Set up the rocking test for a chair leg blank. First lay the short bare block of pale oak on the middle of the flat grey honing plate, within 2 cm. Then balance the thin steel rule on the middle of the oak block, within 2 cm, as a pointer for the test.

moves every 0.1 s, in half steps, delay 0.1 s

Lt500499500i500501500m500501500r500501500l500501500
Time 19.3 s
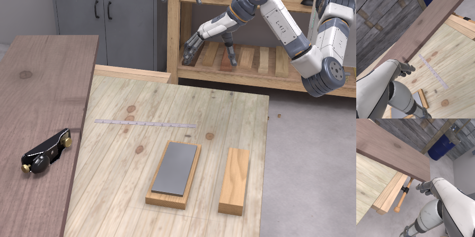C532 R505615620499600500402499519096t515488623i521606624m504606625r487607622l472604602e569582671 L525624525499600500598501480096t515512623i521394624m504394625r487393622l472396602e592623500

L506516480498500501500t500496501i500505501m500505500r500505500l500503502
L515540447t500495501i500506501r500505500e529542508
L522556424496500500500t500495501m500505500r500505500e543550509
L524560416493500500500t500494501i500503500m500500501l500503501e543550514
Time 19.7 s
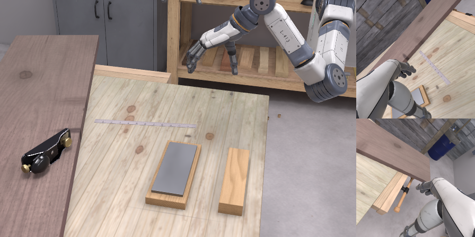C532 R505615620499600500402500519096t515488623i521606624m504606625r487607622l472604602e569582671 L527629517499600499598501480094t515508624i521400625m504398625r488398622l472398604e595627501

L525560417493500500500t500499500i500501500m500502500e538546517
L523560418494500501500i500499500
L523560418494500501500i500499500l501502501
L522558421493500500500
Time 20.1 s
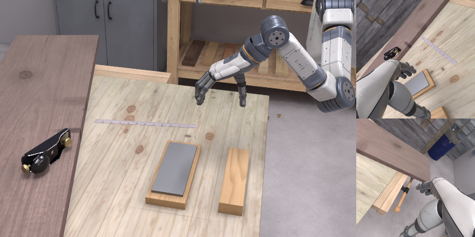C532 R505615620499600500402499519096t515488623i521606624m504606625r487607622l472604602e569582671 L532643499498600495598501480090t515505624i521401625m504401625r488400622l472401605e603638505

L523560418493500500500
L523560418
L522558421494500501500l500499500
L522558421493500500500
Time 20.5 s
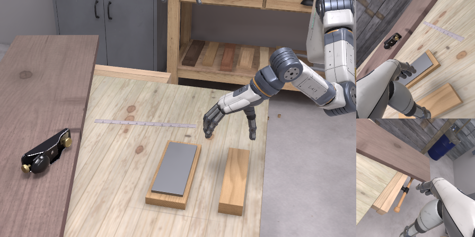C532 R505615620499600500402499519096t515488623i521606624m504606625r487607622l472604602e569582671 L537656481498600492598500481090t515506624i521401625m504401625r488400622l473403606e609642507

L516542441l499498499
L508518474496500500500
L501502495
Ll500498499
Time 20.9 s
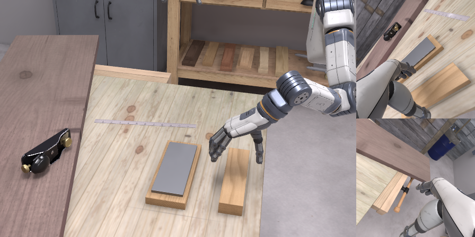C532 R505615620499600500402499519096t515488623i521606624m504606625r487607622l472604602e569582671 L540663471498599488598500481090t515506624i521401625m504401625r488400622l472403606e610642507

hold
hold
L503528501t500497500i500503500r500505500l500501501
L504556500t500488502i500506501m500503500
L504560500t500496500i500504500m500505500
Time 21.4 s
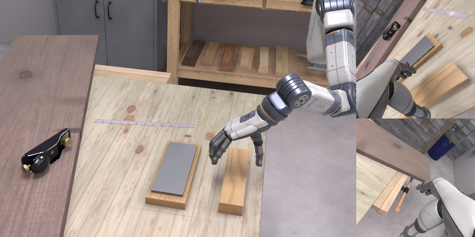C532 R505615620499600500402499519096t515488623i521606624m504606625r487607622l472604602e569582671 L541667471498599488598500481087t515504624i521403625m504401625r488403622l473403606e611643508

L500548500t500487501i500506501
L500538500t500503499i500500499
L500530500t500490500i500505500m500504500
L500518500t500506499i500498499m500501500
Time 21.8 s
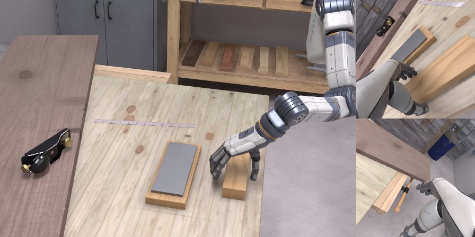C532 R505615620499600500402499519096t515488623i521606624m504606625r487607622l472604602e569582671 L541677471498599488598500481075t515496625i521408626m504406625r488405622l473404607e612647511

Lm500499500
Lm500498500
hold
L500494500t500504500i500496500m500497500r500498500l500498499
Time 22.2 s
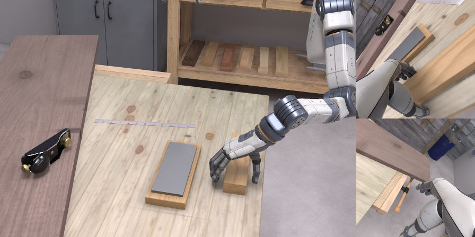C532 R505615620499600500402499519096t515488623i521606624m504606625r487607622l472604602e569582671 L541679471498599488598500481079t515500624i521406625m504406625r488405622l473404607e613647511

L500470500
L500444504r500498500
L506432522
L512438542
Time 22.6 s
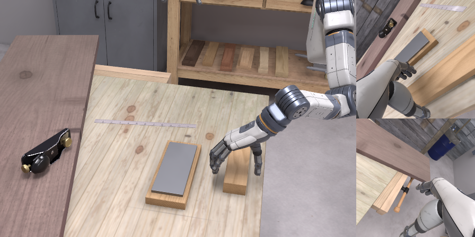C532 R505615620499600500402499519096t515488623i521606624m504606625r487607622l472604602e569582671 L541671472498599487598500481086t515503624i521403625m504403625r488403622l473402606e612646510

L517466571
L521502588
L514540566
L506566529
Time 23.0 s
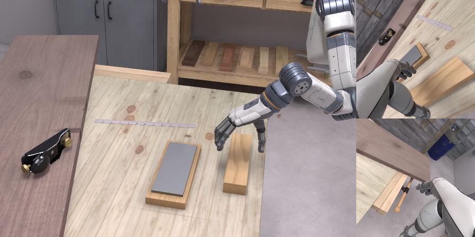C532 R505615620499600500402499519096t515488623i521606624m504606625r487607622l472604602e569582671 L544666487498599487598500481086t515503624i521403625m504403625r488403622l473402606e617649513

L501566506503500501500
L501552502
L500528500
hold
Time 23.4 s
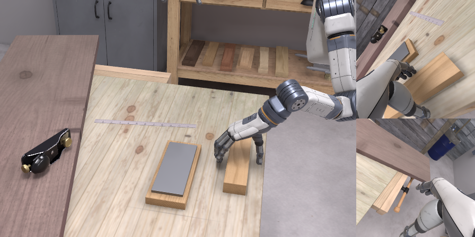C532 R505615620499600500402499519096t515488623i521606624m504606625r487607622l472604602e569582671 L545678489498599488598500481086t515503624i521403625m504403625r488403622l473402606e621654520

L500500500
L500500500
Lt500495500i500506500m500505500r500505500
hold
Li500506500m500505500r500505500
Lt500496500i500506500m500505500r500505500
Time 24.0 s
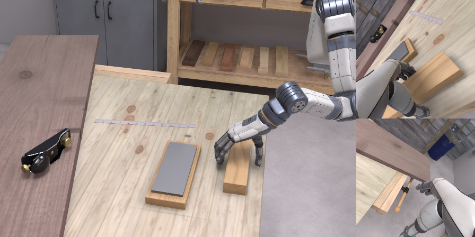C532 R505615620499600500402499519096t515488623i521606624m504606625r487607622l472604602e569582671 L545679489498599488598500481078t515500625i521407625m504407625r488406622l473402606e621654520

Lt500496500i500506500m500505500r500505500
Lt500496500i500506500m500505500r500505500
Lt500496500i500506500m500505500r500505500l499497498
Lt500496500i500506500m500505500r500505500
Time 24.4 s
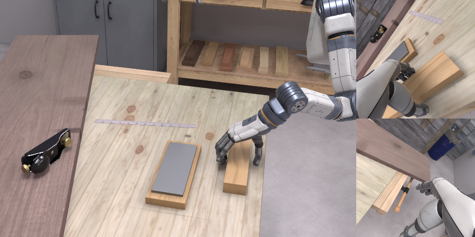C532 R505615620499600500402499519096t515488623i521606624m504606625r487607622l472604602e569582671 L545679489498599488598500481067t515495625i521414625m504413625r488412622l473402606e621654520

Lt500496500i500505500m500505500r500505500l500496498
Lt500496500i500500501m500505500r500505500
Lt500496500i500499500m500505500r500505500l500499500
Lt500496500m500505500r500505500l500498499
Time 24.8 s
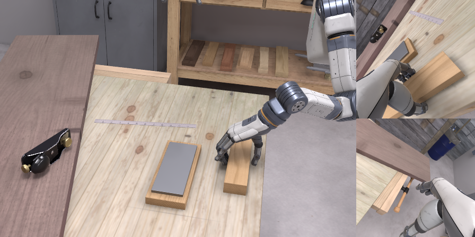C532 R505615620499600500402499519096t515488623i521606624m504606625r487607622l472604602e569582671 L545679489498599488598500481057t515491625i521419625m504419625r488418622l472398603e621654520

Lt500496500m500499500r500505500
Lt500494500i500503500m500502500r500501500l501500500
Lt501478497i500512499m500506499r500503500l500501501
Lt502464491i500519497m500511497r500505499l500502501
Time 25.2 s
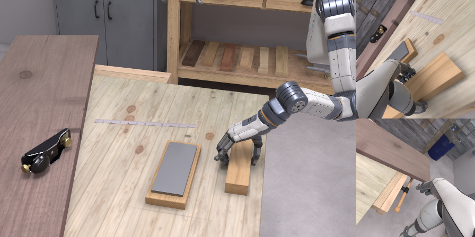C532 R505615620499600500402499519096t515488623i521606624m504606625r487607622l472604602e569582671 L545679489498599488598500481054t516488625i521418625m504420626r488422622l472397603e621654520

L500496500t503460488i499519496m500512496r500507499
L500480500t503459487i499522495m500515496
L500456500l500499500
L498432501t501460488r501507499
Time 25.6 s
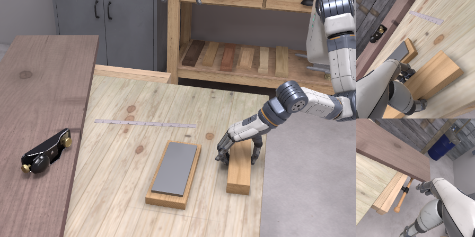C532 R505615620499600500402499519096t515488623i521606624m504606625r487607622l472604602e569582671 L545677489498599488598500481049t517485624i520421625m504421625r487422622l472399604e621654520

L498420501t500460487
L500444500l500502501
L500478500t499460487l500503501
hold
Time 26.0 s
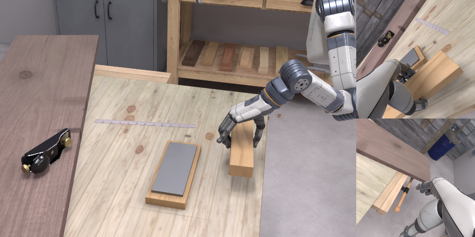C532 R505615620499600500402499519096t515488623i521606624m504606625r487607622l472604602e569582671 L545664489497599488598500481049t518485625i520421625m504422625r487423622l472400605e618650514

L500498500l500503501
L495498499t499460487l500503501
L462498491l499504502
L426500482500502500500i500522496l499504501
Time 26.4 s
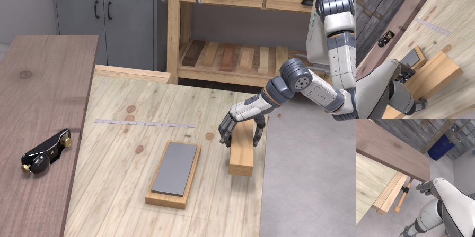C532 R505615620499600500402499519096t515488623i521606624m504606625r487607622l472604602e569582671 L545664489497599488598500481049t517485625i520421625m504422625r487423622l473408608e618650514

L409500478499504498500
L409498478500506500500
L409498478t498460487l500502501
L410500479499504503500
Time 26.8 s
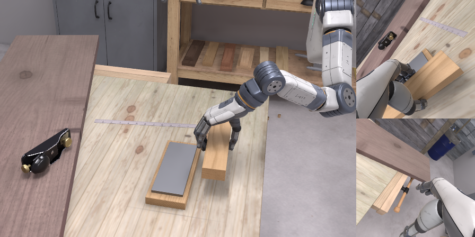C532 R505615620499600500402499519096t515488623i521606624m504606625r487607622l472604602e569582671 L527664484498599489598499478049t517485625i520421625m504422625r487422622l472412609e605642508

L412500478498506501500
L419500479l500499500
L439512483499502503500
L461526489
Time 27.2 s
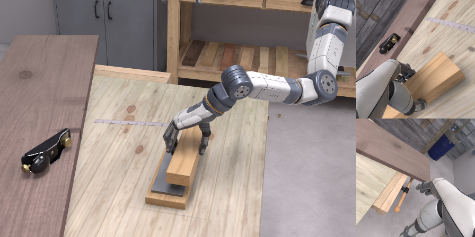C532 R505615620499600500402499519096t515488623i521606624m504606625r487607622l472604602e569582671 L509665480498599489597499475049t515485625i520421625m504422625r487422622l472414610e589632506

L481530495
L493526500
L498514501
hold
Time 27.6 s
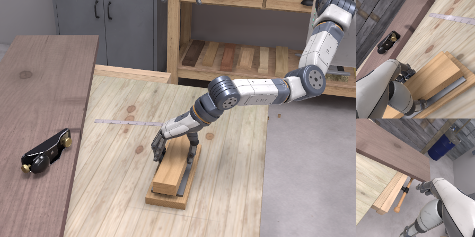C532 R505615620499600500402499519096t515488623i521606624m504606625r487607622l472604602e569582671 L503671478497599489597500474049t515485625i520422625m504422625r487422622l472413610e584631508

hold
L501500502t499469492i500516497m501511498r500505499
Lt499489499i500506500m500504500r500502500
Lt500501500i500499500m500499500r500499500
Lt500503500i500497500m500497500r500497500l500497499
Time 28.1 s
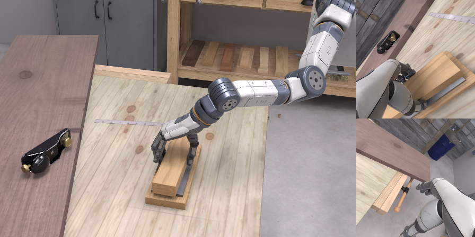C532 R505615620499600500402499519096t515488623i521606624m504606625r487607622l472604602e569582671 L503671478497599488597500475050t515486625i520421625m504421626r487421622l472413610e584632508

Lt500504500i500495500m500495500r500495500l500495498
Lt500516499i500483500m500484500r500484500l500489496
Lt500514499i500487500m500488500r500487500l500490496
Lt500508499i500493499l500493497
